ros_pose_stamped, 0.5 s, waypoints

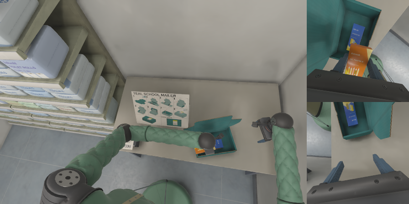R 758 -317 215, -11 19 -98, 80 61 3, 88. L 565 -106 177, 11 -6 -99, -74 -67 -4, 55. Base. Camera 324 -118 1325, 27 36 -89, 50 -84 -19
right_pose: {position: {x: 0.7575, y: -0.3175, z: 0.2154}, orientation: {x: -0.440, y: -0.891, z: -0.062, w: 0.091}}
right_gripper: {position: 0.0876}
left_pose: {position: {x: 0.5647, y: -0.1056, z: 0.1768}, orientation: {x: 0.912, y: -0.406, z: 0.060, w: 0.004}}
left_gripper: {position: 0.0553}
base: {forward: 0.0000, left: 0.0000, turn_left: 0.000}

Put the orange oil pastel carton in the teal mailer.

right_pose: {position: {x: 0.7584, y: -0.3182, z: 0.2145}, orientation: {x: -0.440, y: -0.891, z: -0.061, w: 0.091}}
left_pose: {position: {x: 0.6301, y: -0.1401, z: 0.1097}, orientation: {x: 0.900, y: -0.435, z: -0.007, w: -0.035}}
left_gripper: {position: 0.0455}
base: {forward: -0.0001, left: 0.0000, turn_left: 0.000}
